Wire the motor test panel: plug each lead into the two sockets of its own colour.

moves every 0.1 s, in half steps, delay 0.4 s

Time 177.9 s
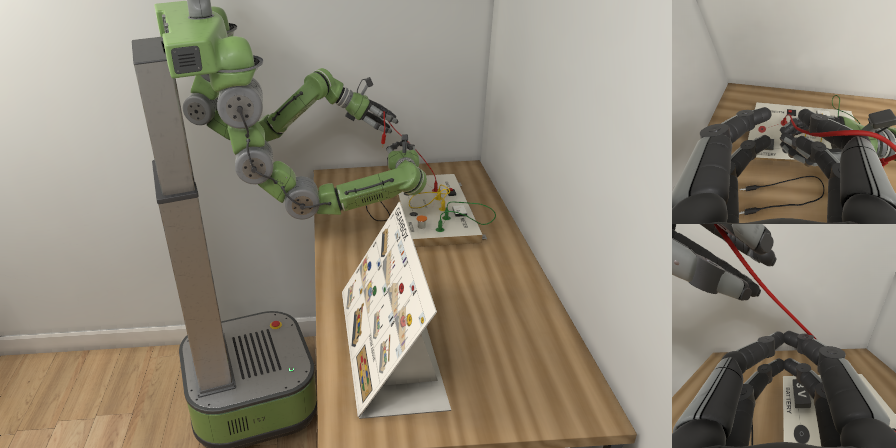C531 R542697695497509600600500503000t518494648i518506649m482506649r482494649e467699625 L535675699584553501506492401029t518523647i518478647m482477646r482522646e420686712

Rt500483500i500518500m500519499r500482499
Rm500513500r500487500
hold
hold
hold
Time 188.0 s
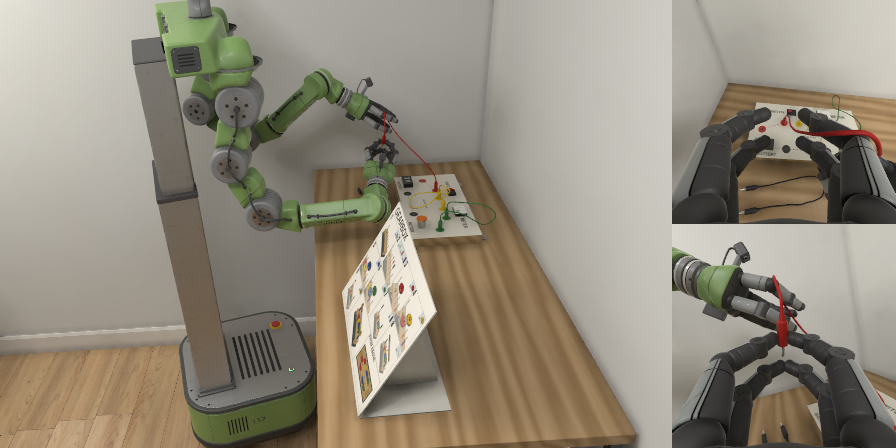C531 R528687680516468593598516489007t518488646i518511646m482506646r482495646e441705621 L535675699584553501506492401029t519523646i518478647m482477646r482522646e420686712

R516494496490500494500 L500526500504504510500
R526492496486498492500 L500526502504504510500
R534492494484498492500 L500526502504504510500
R538490494482498492500 L500524500504504508500
R538490494482498490500 L498524500504502508500
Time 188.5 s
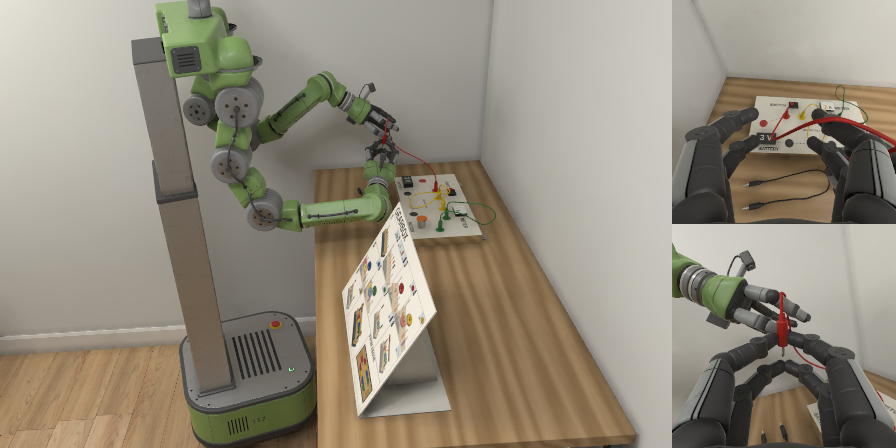C531 R529687679515469594598515489007t518488646i518511646m482506646r482495646e442705621 L535681699581559501504495400059t519538646i518463647m482462646r482537646e421686712

R536488494482498490500 L498518502502502506500
R530490494484498492500 L498512502502502504500
R522492496488500494500
R516494498490500496500 L498500500
R508496500
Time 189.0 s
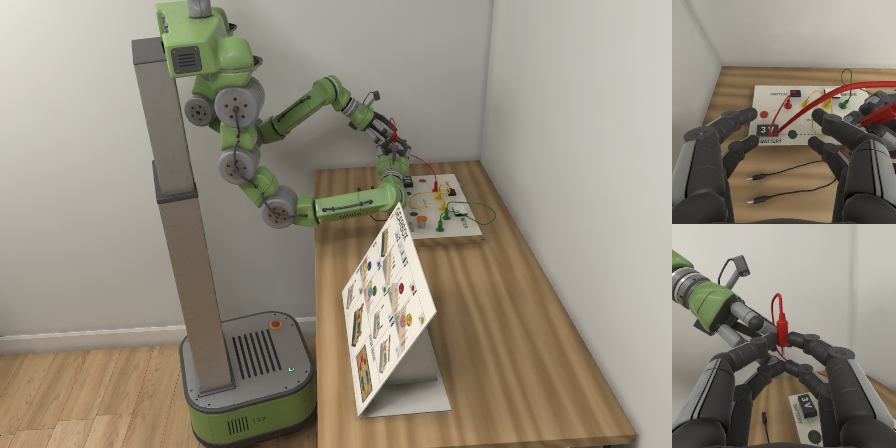C531 R538686678512482598599506489007t518488646i518511646m482506646r482495646e454703620 L535688699576565500501499400060t519538646i518462646m482462646r482538646e422686712

hold
hold
hold
hold
R498498500 L486492494500494500500
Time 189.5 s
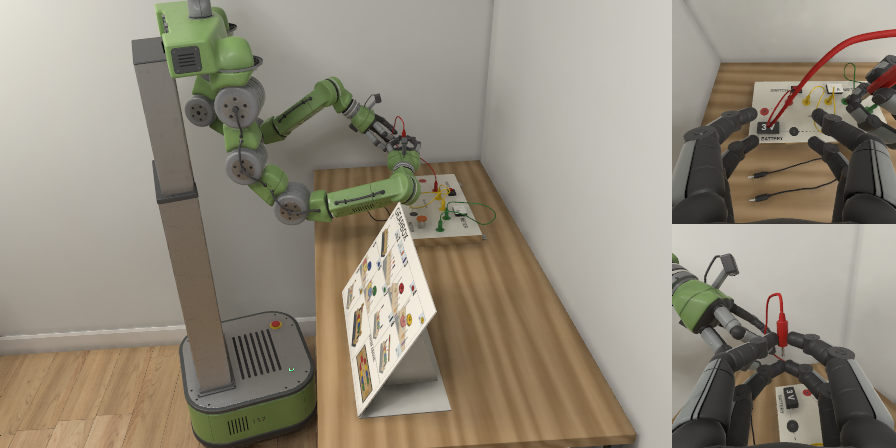C531 R544684677510491599600500490007t518488646i518511646m482506646r482495646e461700620 L536690700575567500500500400060t519538646i518462646m482462646r482538646e422686712

L470482488500486500500
L454472483500476502500
R494498500 L444466477500470502500t500497500i500503500m500503500r500497500
R486502500496498500500 L442460473500470498500t500492500i500508500m500508500r500492500
R474504502490494500500 L448460471500476496500t500488500i500512500m500512500r500488500
R462508502486492500500 L460464464502488492500t500488500i500512500m500512500r500488500
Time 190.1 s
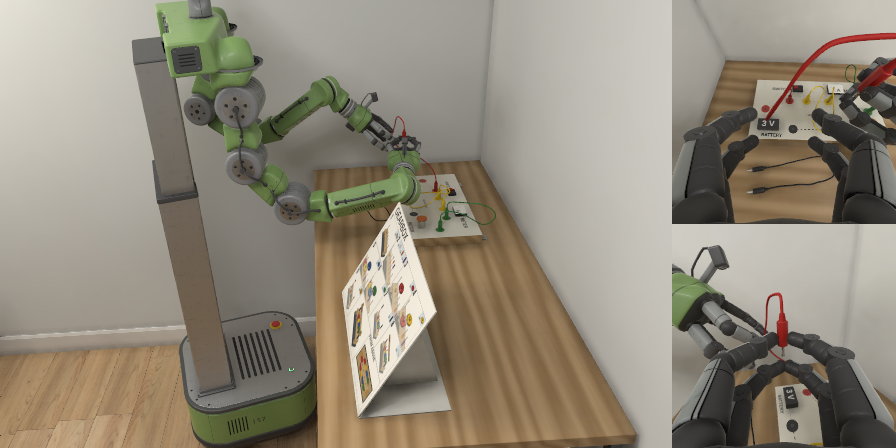C531 R544684677510491599599500490007t518488646i518511646m482506646r482495646e461700620 L532688698574567506507500400060t519538646i518462646m482462646r482538646e421685711

R452510505484490500500 L472464460504500490500t500496499i500507499m500507499r500493499
R448512505482488500500i500485494 L477464458504506488500t500482494i500526491m500526491r500474491
R448512505480488498500 L477464458502506488500t500497500i500503500m500503500r500497500
R452512503482488498500 L480468462502506488500t500488497i500516495m500516495r500484495
R456510503484490500500 L482474468502506490500t500506503i500490504m500490504r500510504
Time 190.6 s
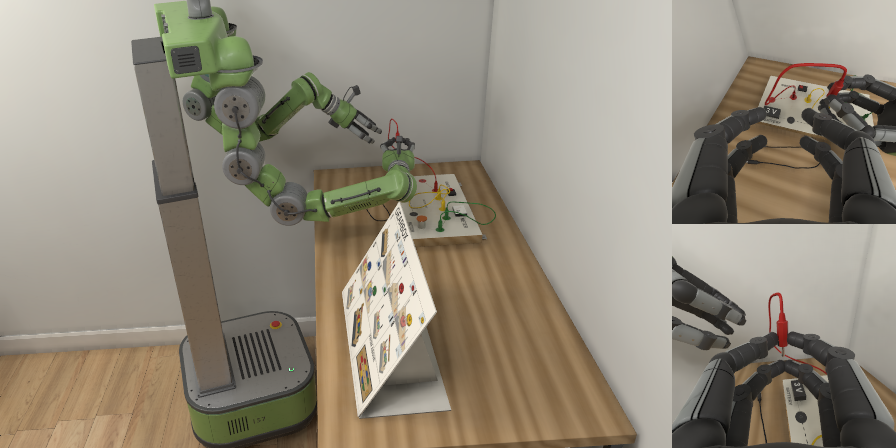C531 R539686677507497600600500493007t518488646i518511646m482506646r482495646e459700620 L520679691574564520526500403039t519527646i518472647m482472647r482528646e417682709

R466506502488492500500 L486480474502504492500r500508503
R476504502492494500500 L490484482502504494500
R486502502496496500500 L494490492
hold
hold
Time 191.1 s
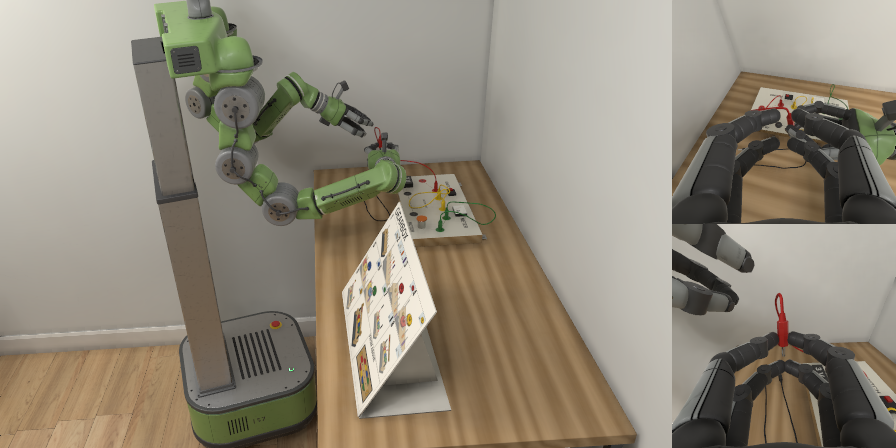C531 R525690678497515599600500503007t518488646i518511647m482506646r482495646e454700620 L515670680582555517521500402016t519517645i518485644m482485644r482515644e416682707

L498500500
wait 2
L510506506494500498500
L524516514486500496500
R498500500 L534522520480500496500
L536524520478500498500
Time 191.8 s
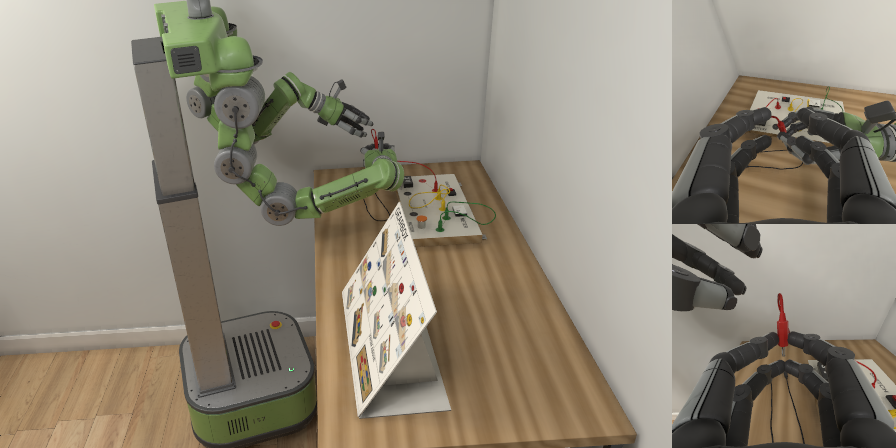C531 R523690678495517598600500506007t518488646i518511647m482506646r482495646e452700620 L514668678583554516519500402028t519522646i518478646m482477646r482522646e415682706

L530520518482500498500
L522514512486500498500
L510508506
L500502502498500498500
hold
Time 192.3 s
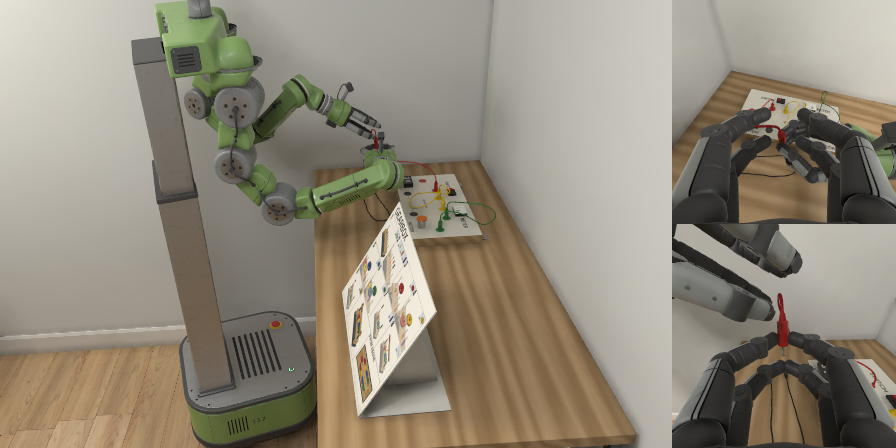C531 R523690678495517598600500506007t518488646i518511647m482506646r482495646e452700620 L521673681584554510520487403028t519522646i518478646m482477646r482522646e416684708

hold
L498498502
Lt500498500i500502500m500502500r500497500
Lt500495500i500505500m500505500r500495500
hold
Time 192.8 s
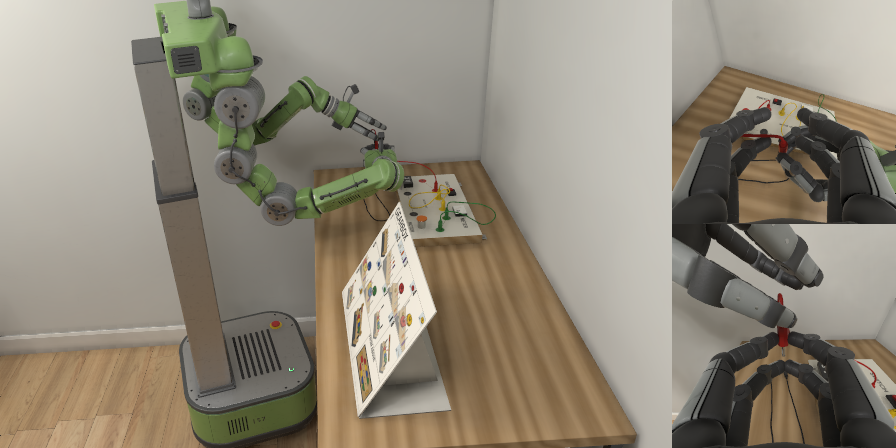C531 R523690678495517598600500506007t518488646i518511647m482506646r482495646e452700620 L524675682584553506519481404028t519522646i518478646m482477646r482522646e416685709

Lt500495500i500505500m500505500r500495500
Lt500495500i500505500m500505500r500495500
Lt500495500i500505500m500505500r500495500
Lt500495500i500505500m500505500r500495500
Li500505500m500505500r500495500
Lt500496499i500506498m500506498r500494498
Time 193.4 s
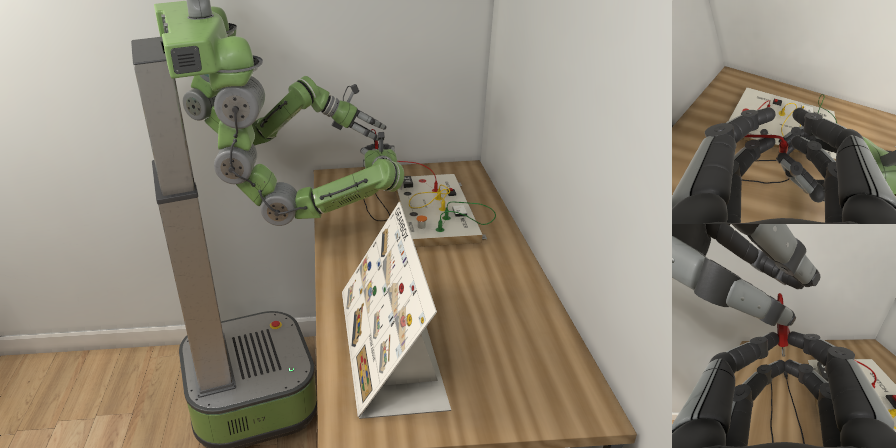C531 R523690678495517598600500506007t518488646i518511647m482506646r482495646e452700620 L524675683584553506519481404017t519516646i518483647m482483646r482517647e416685709

Lt499485493i500521489m500521489r500479489
Lt500498499i500504498m500504498r500496498
Lt500491496i500514494m500516493r500483493
Lt500483490i500524486m500528484r500472484
Lt500482490i500525485m500529483r500471483
